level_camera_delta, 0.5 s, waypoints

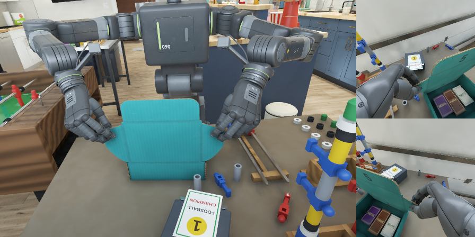R -190 286 455, 50 86 9, 0 11 -99, 0, tips 15 41 124, 23 53 125, 6 54 125, -10 40 64, -21 39 58. L 80 286 440, -49 86 15, 11 -11 99, 0, tips 15 -41 124, 23 -54 125, 7 -54 125, -10 -40 64, -21 -39 58. Base. Camera 450, -3 48 87, 100 5 0

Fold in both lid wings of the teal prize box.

R501499508500525501500t504531483i497484492m499485491r500500495l501501497 L500499508500474500500t504468483i496516493m499516491r500500495l501499496 B500500500
